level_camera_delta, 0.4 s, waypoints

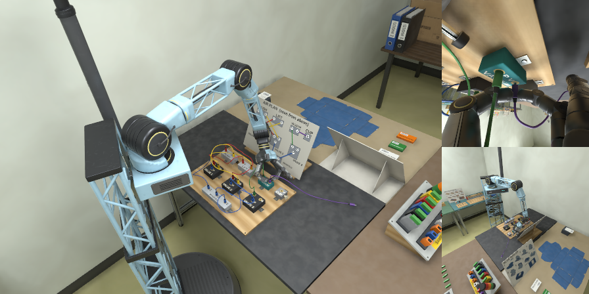R 123 1333 1210, 9 74 -67, 99 1 15, 6, tips 0 -16 157, 30 106 171, 0 13 159, -30 108 170. Camera 1393, -7 66 75, 99 11 0

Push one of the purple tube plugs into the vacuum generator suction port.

R500510499500500500494t500512494i500492504m500480489r500491504
